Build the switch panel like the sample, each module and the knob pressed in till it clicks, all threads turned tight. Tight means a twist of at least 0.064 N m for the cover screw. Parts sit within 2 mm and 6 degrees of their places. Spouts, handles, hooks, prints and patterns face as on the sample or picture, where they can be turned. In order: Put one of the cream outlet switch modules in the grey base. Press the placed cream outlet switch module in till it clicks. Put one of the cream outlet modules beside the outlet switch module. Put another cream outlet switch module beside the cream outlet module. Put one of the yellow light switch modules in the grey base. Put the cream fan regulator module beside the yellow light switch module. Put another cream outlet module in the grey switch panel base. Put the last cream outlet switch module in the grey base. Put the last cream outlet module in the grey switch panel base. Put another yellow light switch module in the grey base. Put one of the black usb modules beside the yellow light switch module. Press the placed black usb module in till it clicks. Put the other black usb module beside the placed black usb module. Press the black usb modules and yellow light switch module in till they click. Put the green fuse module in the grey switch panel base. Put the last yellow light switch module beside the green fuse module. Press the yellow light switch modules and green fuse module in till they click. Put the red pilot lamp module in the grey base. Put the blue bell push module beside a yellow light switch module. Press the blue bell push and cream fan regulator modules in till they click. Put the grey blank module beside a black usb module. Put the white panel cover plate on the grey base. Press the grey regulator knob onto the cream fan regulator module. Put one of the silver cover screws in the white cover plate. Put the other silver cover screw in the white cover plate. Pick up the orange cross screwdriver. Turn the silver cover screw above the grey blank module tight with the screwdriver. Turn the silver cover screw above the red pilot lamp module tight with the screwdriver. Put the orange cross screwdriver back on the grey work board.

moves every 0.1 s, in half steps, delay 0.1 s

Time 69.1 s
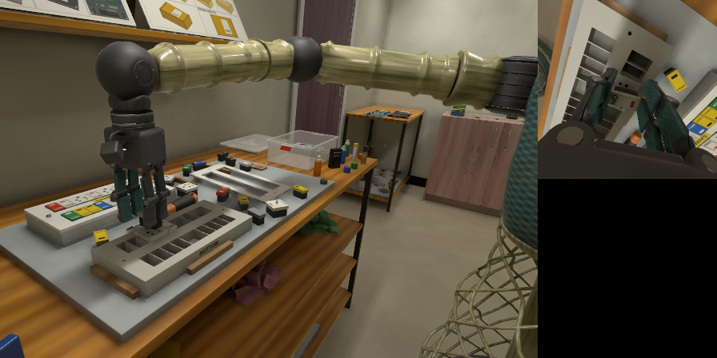C520 R448559374501600500408501540041e520494470

R486506478499518502500
R494506492499510502500
hold
hold
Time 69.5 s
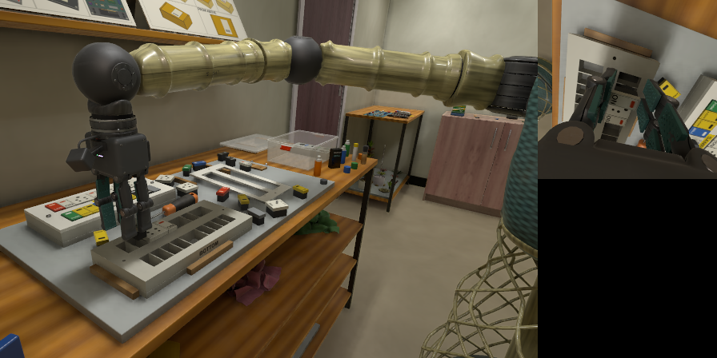C520 R444560368500600500415500553041e519494462

hold
hold
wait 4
R501504503
R501508503
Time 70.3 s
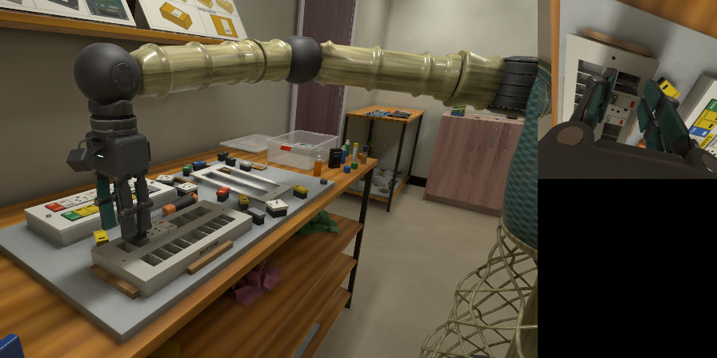C520 R444560368500600500415500553041e519494462

R501510503
R500512500
R500516500
R501520498
